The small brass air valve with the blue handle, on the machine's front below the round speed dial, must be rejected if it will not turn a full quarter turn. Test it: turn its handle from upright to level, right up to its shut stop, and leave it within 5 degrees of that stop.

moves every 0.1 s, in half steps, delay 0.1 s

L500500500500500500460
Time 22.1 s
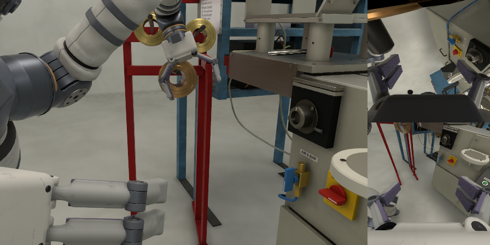C518 R478541316542539582591490459120e393528241 L506543450533586462593465502120e486479406

L506502499504500498460e507508490
L514506498510502493460e517522475
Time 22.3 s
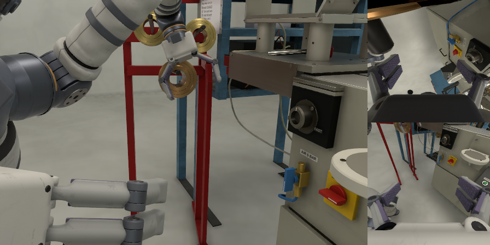C518 R478541316542539582590490459120e393528241 L506543450534586462593464501118e487480405

L526512495519504489460e521532458
L534518494527504488460e519538448
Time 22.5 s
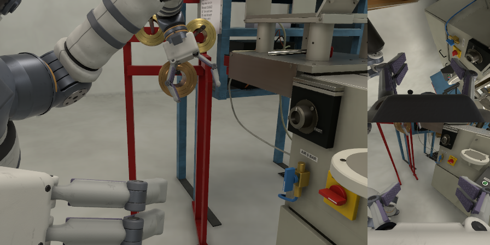C518 R479541316542539582591490459120e393528241 L509544449536587467592461498077e489483401

L541524495530504489460e522550442
L546528499533504490471e522556440
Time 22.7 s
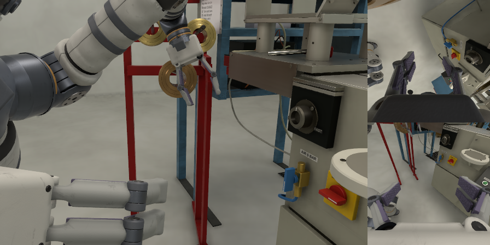C518 R478541316542539582591490459120e393528241 L513547449540589476590458492041e491488395

L550534504533506494500e518556446
L553542507534504498500e514558448
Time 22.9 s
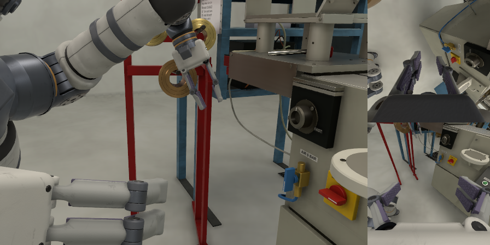C518 R478541316542539582591490459120e393528241 L519551449541590488589457484036e493493390

L557548510532504503500
L555552515528502509500
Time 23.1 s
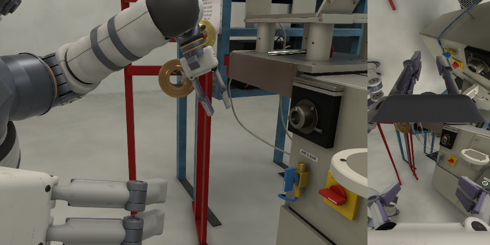C518 R479541316542539582590490459120e393528241 L525556450539592497589461478036e494499385

L549550516524500514500e510544478
L538542516519498513500e510538487
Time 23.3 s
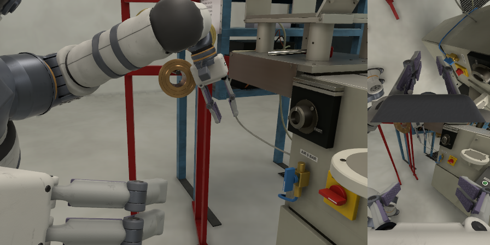C518 R479541316542539582590490459120e393528241 L529560452536593503591466476036e496505384

L524526509512498508500
hold
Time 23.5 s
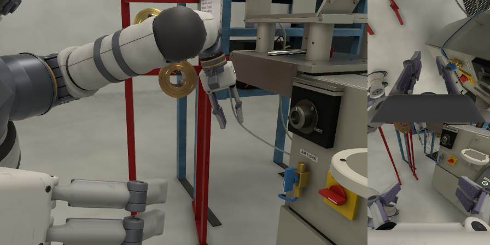C518 R479541316542539582590490459120e393528241 L532563453532594508592471475036e496508383

L503502501
L501500502500500500500
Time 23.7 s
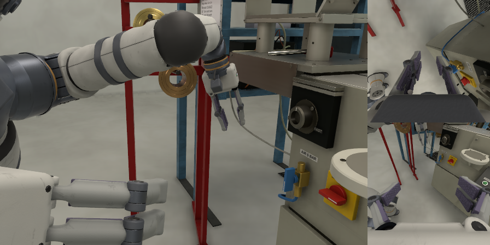C518 R478541316542539582591490459120e393528241 L532563453532594508592471475036e496508383

hold
L500500500
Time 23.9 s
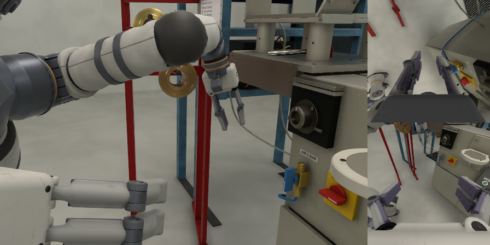C518 R479541316542539582591490459120e393528241 L532564453532594508592471475036e497508383

hold
L499502503
L495510509503498503500
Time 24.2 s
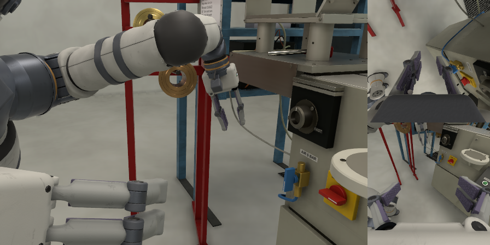C518 R479541316542539582591490459120e393528241 L532564453532594508592471475036e497508383

L493522518510494507500e501506497
L488532527515492509500e498500496
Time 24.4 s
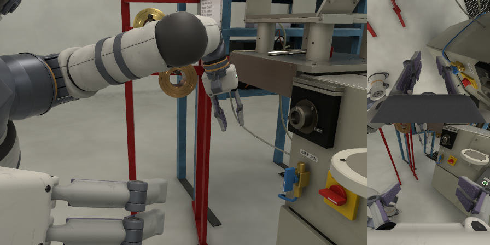C518 R479541316542539582591490459120e393528241 L531567455529595513594474476036e497509383

L485540535520492511500e500502500
L479546542524490515500e502508499
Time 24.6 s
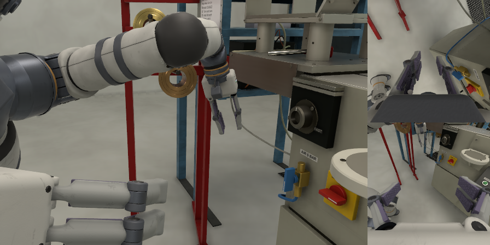C518 R478541316542539582591490459120e393528241 L530570458526595518595478477036e497509383

L475552548530490518500e502512495
L473552552536492517500e501514493
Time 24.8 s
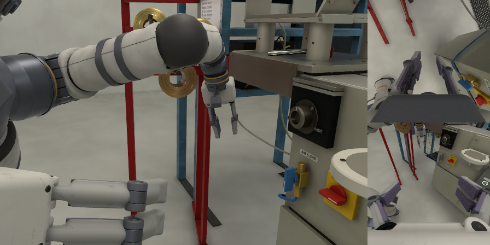C518 R479541316542539582591490459120e393528241 L528575463520594528597486478036e497510383

L469552553541496519500e501516493
L473550552546498519500e501518493
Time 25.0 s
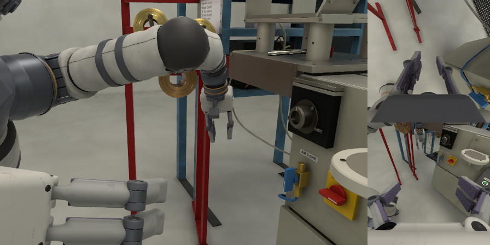C518 R478541316542539582591490459120e393528241 L525580468514590541598495479036e498511383

L478544549547504518500e501516493
L486536543550510515500e502520495
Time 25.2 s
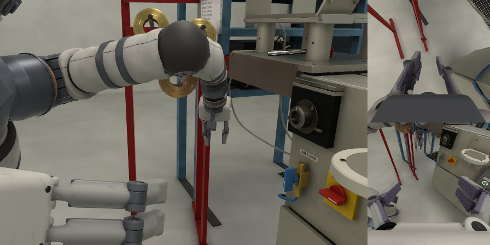C518 R479541316542539582591490459120e393528241 L522586475508581558597507477036e498513382

L498530534551516510500e501520493
L511526519552522508500e501522488
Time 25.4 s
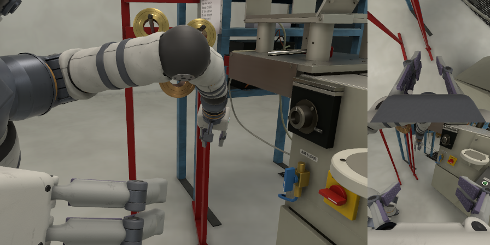C518 R478541316542539582591490459120e393528241 L522588477508573568596513474036e498515382

L523522503550530504500
L540518482547538497500
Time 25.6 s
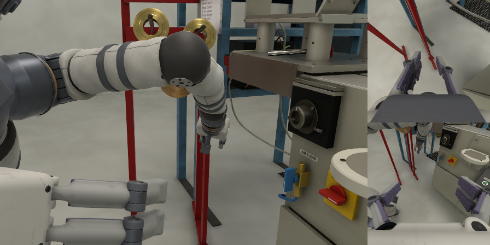C518 R478541316542539582591490459120e393527241 L525591478517557580592521466036e498517381

L549516463542542492500
L559514441536546488500e499516492
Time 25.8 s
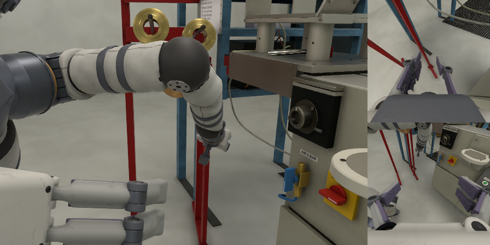C518 R479541316542539582591490459120e393527241 L530593474530545584587524456036e498519380

L562514422529550483500e500514496
L563512404523552479500e502510499
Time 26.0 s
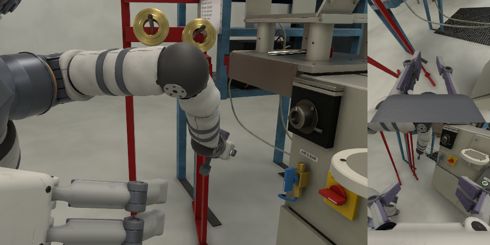C518 R479541316542539582591490459120e393528241 L534594468543537583581524447036e498521379

L558508389517554475500e499512494
L550504380512552473500e498516496
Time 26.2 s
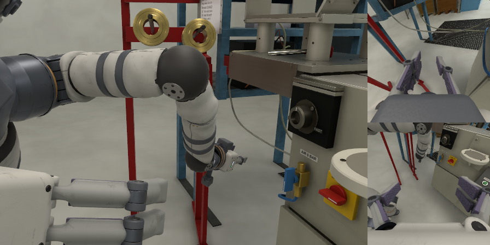C518 R479541316542539582591490459120e394528241 L540595457559527576573522435036e498522378

L540500377505550472500e498514496
L528496380500546471500e498514496
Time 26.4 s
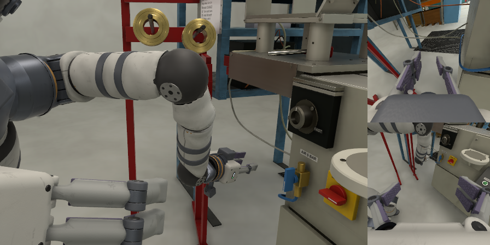C518 R478541316542539582591490459120e393527241 L544594445573519565563517424036e497523378

L519496384499542474500e500514496
L511488392498536475500e502508499
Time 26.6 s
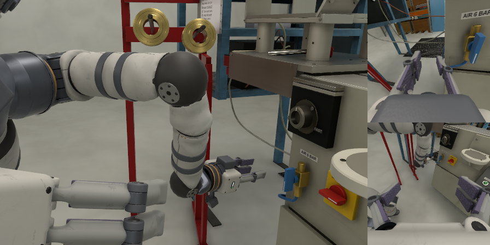C518 R479541316542539582591490459120e393527241 L546594433583512554553512416036e497524377

L505486408494532476500e498510496
L501486423493526479500e498508496
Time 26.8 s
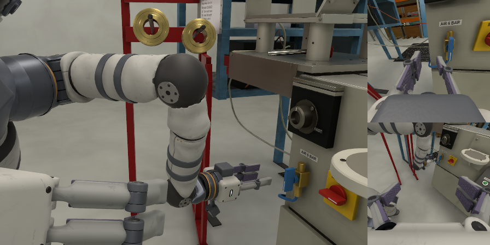C518 R479541316542539582591490459120e393528241 L546592422590505543542505410036e497524377

L498488442495520485500e499508498
L497494460497514488500e502506499
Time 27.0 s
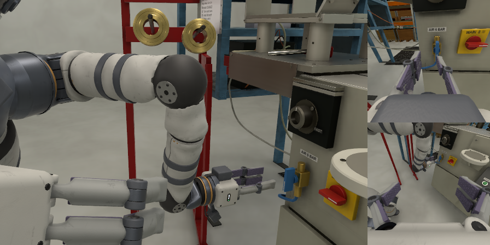C518 R479541316542539582591490459120e393528241 L546591417592503539539502408036e497525376

L500494476497510493500
hold
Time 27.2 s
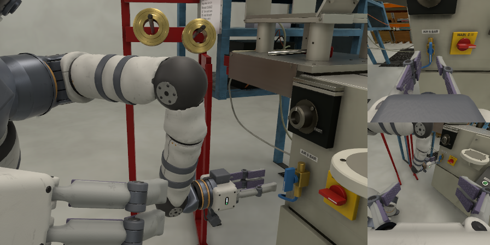C518 R479541316542539582591490459120e393528241 L546591415593500535535500407036e497526376

L501498497
hold
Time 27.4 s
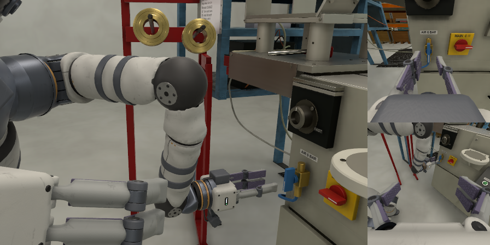C518 R479541316542539582591490459120e393528241 L546591414594500535535500406036e497526376

hold
L521504508502500499500
L543506518502500499488
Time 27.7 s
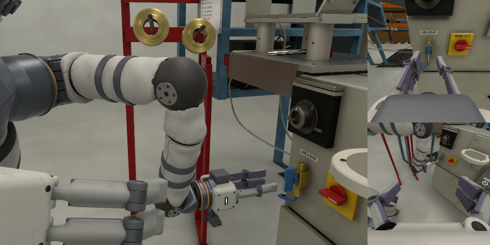C518 R478541316542539582591490459120e393528241 L547591415594500535535500406036e497526377

L559506524
L556504523
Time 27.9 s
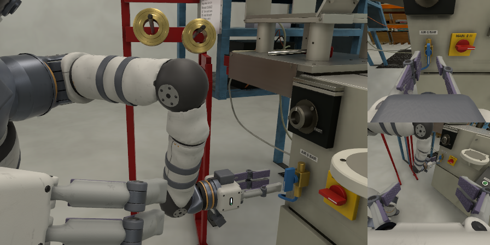C518 R479541316542539582590490459120e393528241 L553591417594499535535500406036e499527379

L545504517
L529502511
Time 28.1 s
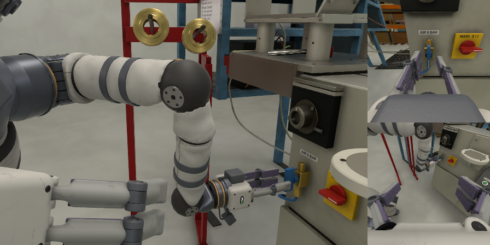C518 R478541316542539582590490459120e393528241 L557592419594499535535500406029e500527381

L513500505
hold
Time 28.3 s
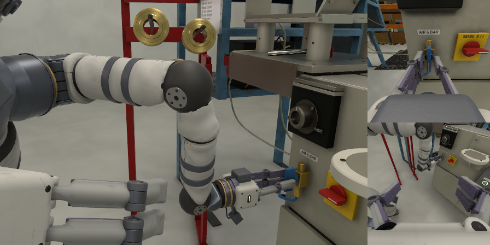C518 R479541316542539582591490459120e393528241 L560592420594499535535500406024e500527382

hold
L500500500501500502476
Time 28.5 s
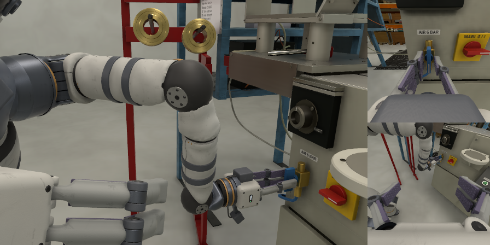C518 R479541316542539582591490459120e393528241 L560592420594499534534500406024e500527382

hold
L500500500500500500500
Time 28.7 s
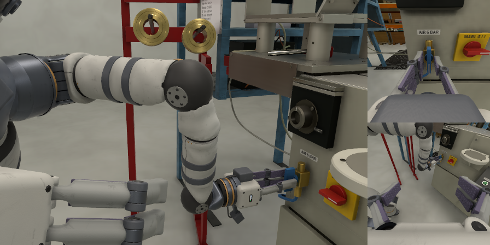C518 R479541316542539582591490459120e393528241 L560592420594500534534501406024e500527382

hold
hold
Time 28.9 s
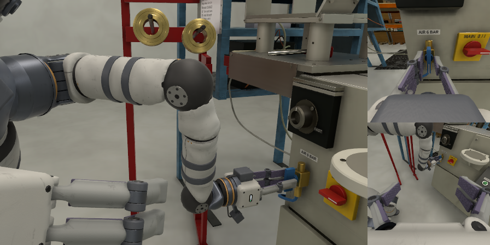C518 R479541316542539582591490459120e393528241 L560592420594500534534501406018e500527382

hold
hold
